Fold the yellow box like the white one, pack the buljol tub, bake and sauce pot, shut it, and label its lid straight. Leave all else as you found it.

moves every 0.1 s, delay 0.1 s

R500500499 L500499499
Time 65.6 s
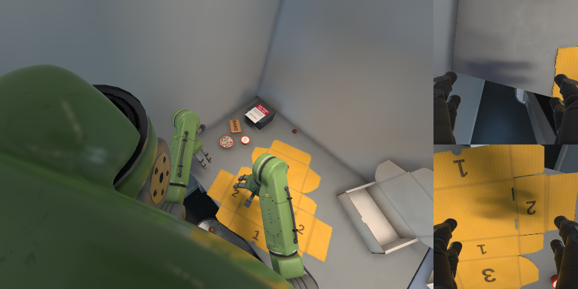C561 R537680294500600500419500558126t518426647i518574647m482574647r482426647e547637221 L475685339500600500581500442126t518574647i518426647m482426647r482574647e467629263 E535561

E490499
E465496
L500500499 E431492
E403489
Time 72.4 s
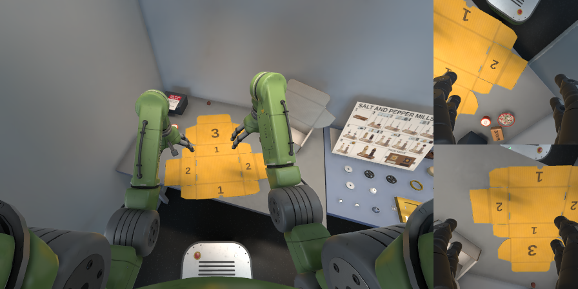C557 R535644347500600500400500492126t518426647i518574647m482574647r482426647e545609276 L460649337500600499410499456126t518574647i518426647m482426647r482574647e453615264 E500557

Re500501501 L513487510501526499500e504485511
L511489508501521500500
L507493504501513500500
hold
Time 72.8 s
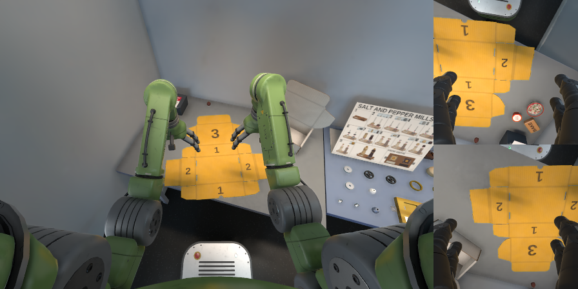C557 R535645347500600500400500492126t518426647i518574647m482574647r482426647e545610275 L465646341500600500400500490126t518574647i518426647m482426647r482574647e455610269 E500557

hold
hold
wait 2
R500499498 L500499498
hold
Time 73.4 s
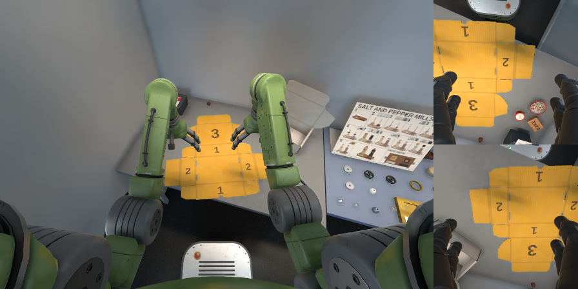C557 R535645347500600500400500492126t518426647i518574647m482574647r482426647e545610275 L465645341500600500400500492126t518574647i518426647m482426647r482574647e455610270 E500557

hold
hold
R500501499 L500501498
R500506499e500507501 L500506499e500506501
R500513499e500514501 L500513499e500513502
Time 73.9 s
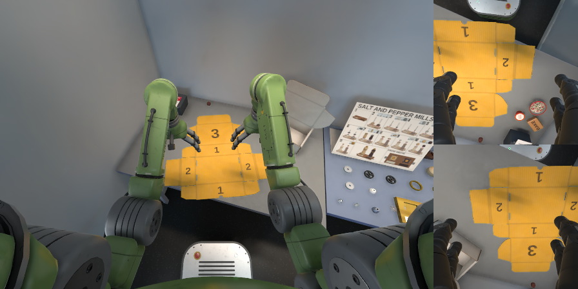C557 R535645347500600500400500492126t518426647i518574647m482574647r482426647e545610275 L465645341500600500400500492126t518574647i518426647m482426647r482574647e455610269 E500557

R500519499e500520501 L500520499e500519502
R500524499e500524501 L500525499e500524501
R500525499e500525501 L500526499e500525501
R500524499e500524501 L500523499500500500500e500524501
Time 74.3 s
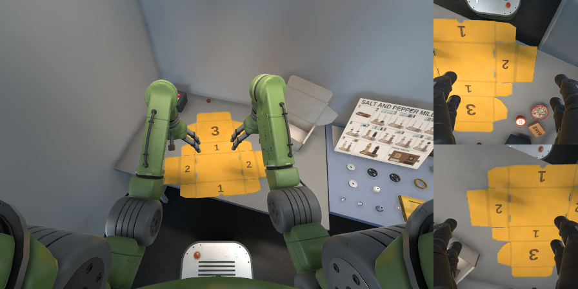C557 R535646347500600500400500492126t518426647i518574647m482574647r482426647e545611275 L465647341500600500400500492126t518574647i518426647m482426647r482574647e455611269 E500557

R500523499e500523501 L500522499e500523502
R500521498e500522501 L500521498e500522501
R500520498e500521501 L500520498e500521501
R500520499e500521501 L500520499e500521501
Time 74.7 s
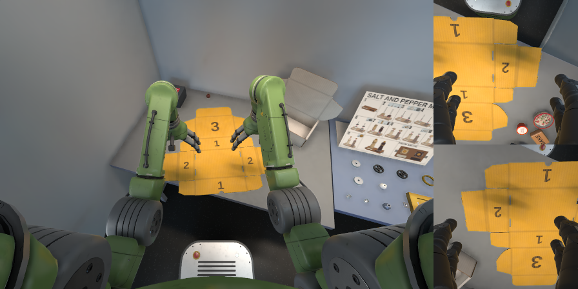C557 R535647347500600500400500492126t518426647i518574647m482574647r482426647e545611275 L465647341500600500400500492126t518574647i518426647m482426647r482574647e455611269 E500557

R500521499e500522501 L500521499e500521502
R500521499e500521501 L500521499e500521501
R500519499e500520501 L500519499e500520501
R500513499e499516502 L500514499e501516502
